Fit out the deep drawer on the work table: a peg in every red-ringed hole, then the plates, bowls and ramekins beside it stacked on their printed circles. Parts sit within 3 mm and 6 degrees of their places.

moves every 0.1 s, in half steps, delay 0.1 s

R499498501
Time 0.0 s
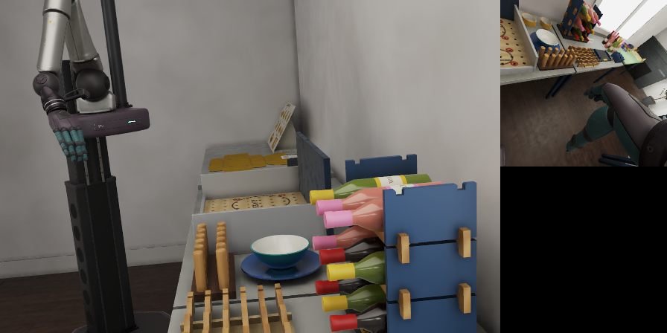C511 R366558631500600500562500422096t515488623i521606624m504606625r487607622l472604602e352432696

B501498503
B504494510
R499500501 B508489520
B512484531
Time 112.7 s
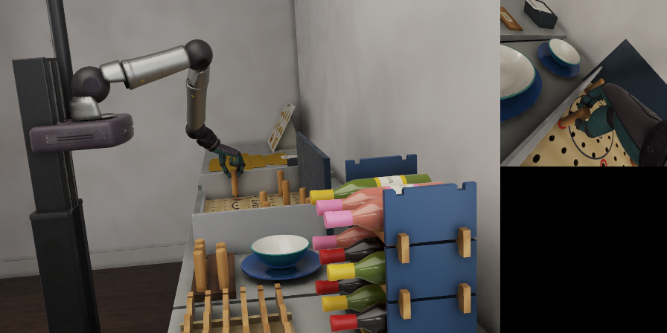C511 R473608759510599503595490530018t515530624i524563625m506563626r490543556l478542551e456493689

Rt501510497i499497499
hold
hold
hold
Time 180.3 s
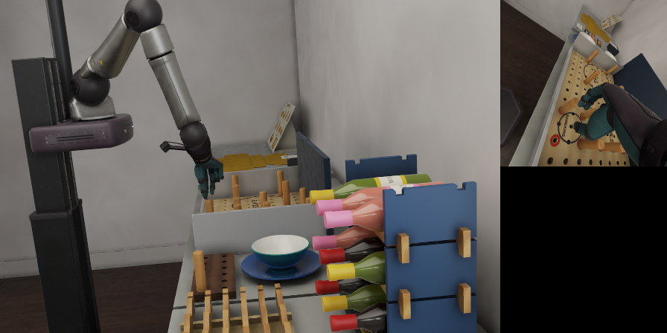C511 R456599649501600504525496597034t515523624i524571626m506572625r490540565l478540559e428465610

R498496364503528500500e453500456
R498498361503528500500l501500501e456506459
R497498360503528500500e458510460
R498498359501528499500
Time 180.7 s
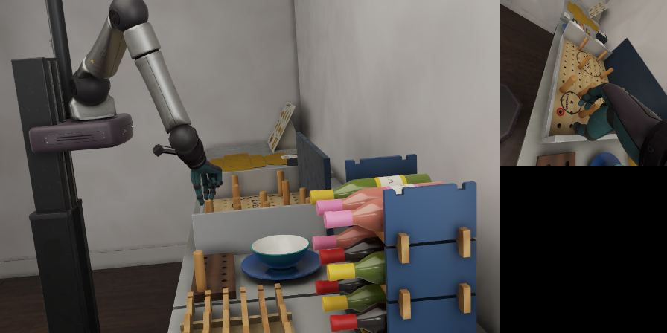C511 R457599626502600505540494592035t515522624i524572626m506572625r490540566l479539560e421466603

R497498357501528499500
R498500356501530499500
R497500354501530499500e468528461
R498500356501530499500e466532460
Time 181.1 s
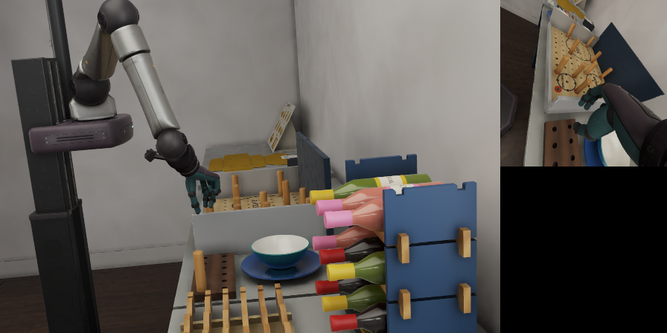C511 R457599603504600506554493584035t515522624i524572626m506572625r490540566l479539560e416469598

R497502354501528499500
R498502356503528497500
R498504356501528496500
R497506357500530497500e476556461
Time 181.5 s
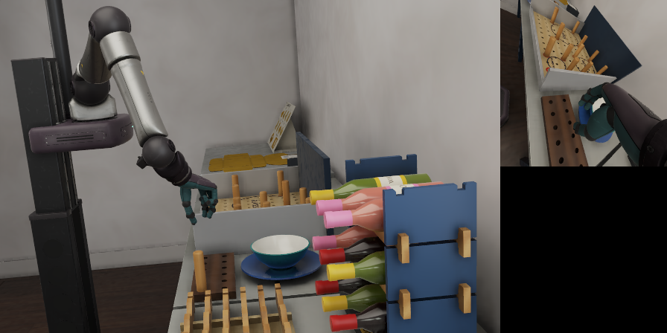C511 R458599579506600507567491574035t515522624i524572626m506572625r490540566l479539560e412475591

R497514360500528497500e476564461
R497518369501528499500e478572463
R497526393501522499500
R498530424500516497500
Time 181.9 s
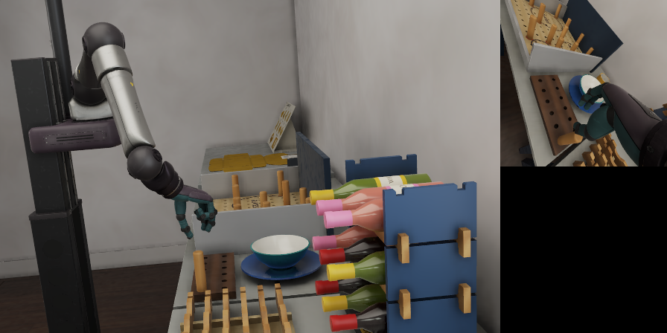C511 R458603558508599507577490563035t515522624i524572626m506572625r490540566l479539560e408486586

R497524456499510499500
R499514480
hold
hold
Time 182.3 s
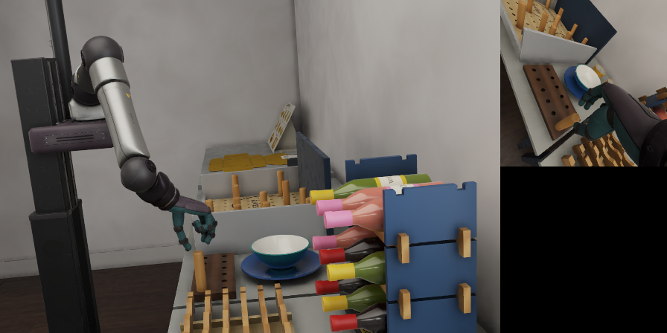C511 R458605554508599506579490561035t515522624i524572626m506572625r490540566l479539560e408492584

hold
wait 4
R499518501
R497538503
R497550503
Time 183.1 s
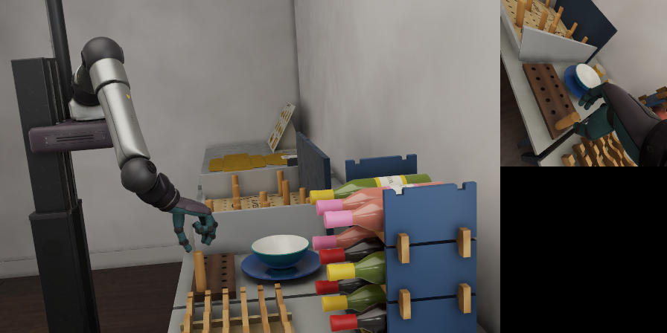C511 R458609554508599506579490561035t515522624i524572626m506572625r490540566l479539560e408494584

R497550503
R499534501
R499518501500500500500
hold
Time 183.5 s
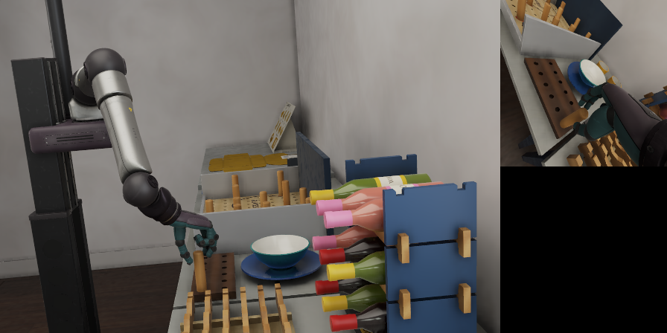C511 R458614554508599506579490561035t515522624i524572626m506572625r490540566l479539560e409499583

hold
hold
R497500503t500505500i500493500m500495500
hold
R499502501t500505500i500493500m500495500
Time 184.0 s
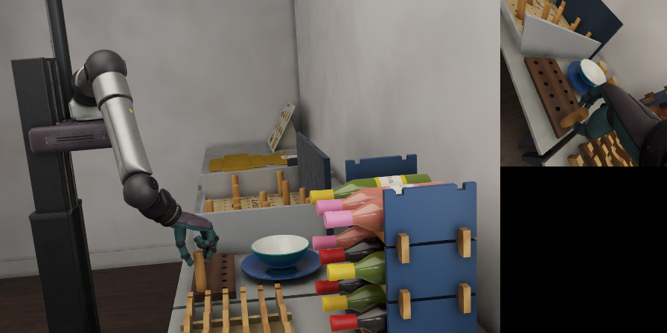C511 R458615554508599506579490561025t515526624i524566626m506568625r490540566l479539560e409500583

R499502501t500504500i500493499m500495500
R499502501t500504500i500493500m500495500
R499502501t500499500i500498500m500495500
Rm500495500
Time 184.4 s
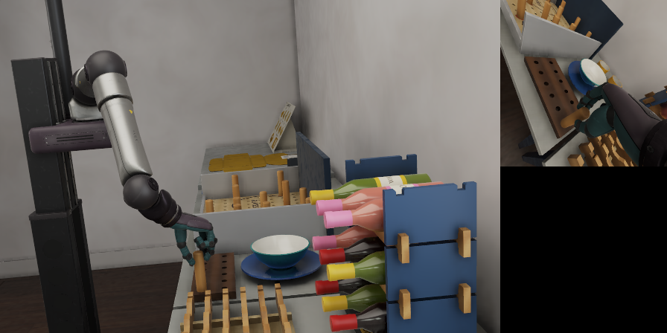C511 R458615554508599506579490561020t515527625i524562626m506563626r490540566l479539560e409500583

R499498501t500504499i499496498m500499499
R499492501t501511497i499493498m500498498r500500499l500500499
R497484503t501514497i499493498m500498498r500500497l500500497
R497472503m500497498e493478499
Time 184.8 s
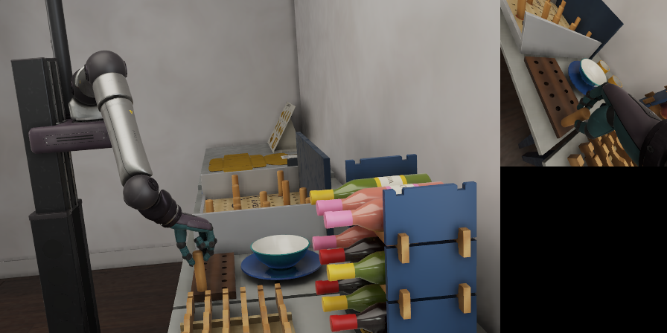C511 R458615554508599506579490561018t514528624i524561626m506562625r490540565l479540559e409500583

R497458503m500496498r500500497l501500497
R499432504i499492498r500500497l501500498
R499410507l500500498
R499386521500496500500r500500497l500500498e494402524
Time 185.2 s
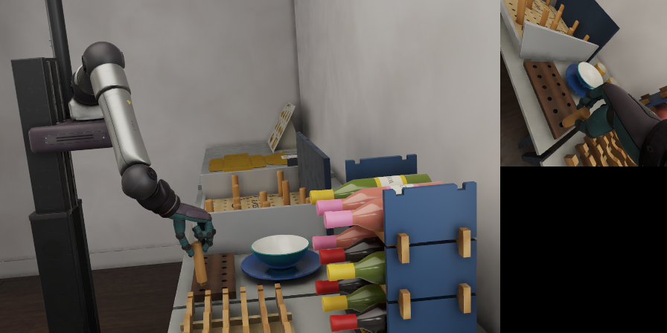C511 R458606555508599506579490561018t514528624i525560626m507562625r491540561l479540555e408491584

R497376541500492500500t502512497l500500498e493388534
R498380569500486500500r499500497l500501498e493384543
R497394593500482500500t503513497m499495499r499501498l500501498
R499414615501478501500t503514496i498491497l500501498
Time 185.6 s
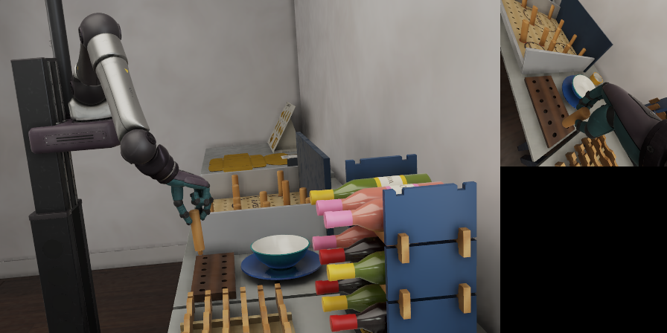C511 R458585566508599506574490567018t514529624i525560626m506562625r490540558l479541552e407473590

R497434629501476501500t503515496m500494498r500501499
R499452639501472501500m500495498r500501499l500501499e503424555
R496468644500472500500i497490497r500501499
R498480646500472500500t502513496i497491497m500496498r500501499
